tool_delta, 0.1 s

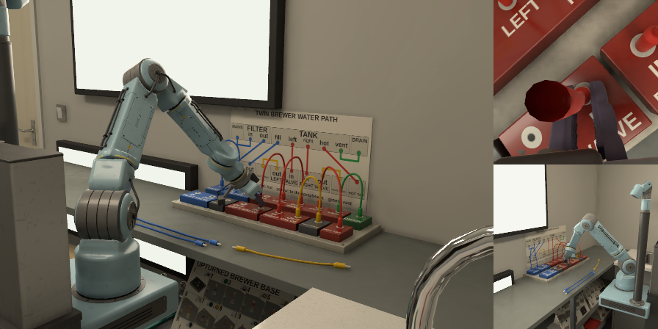R 47 406 1444, 60 76 24, 37 1 -93, 12. Base. Camera 474, 0 19 98, 100 -2 0

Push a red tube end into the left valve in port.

R488500512500499500488 B500500500
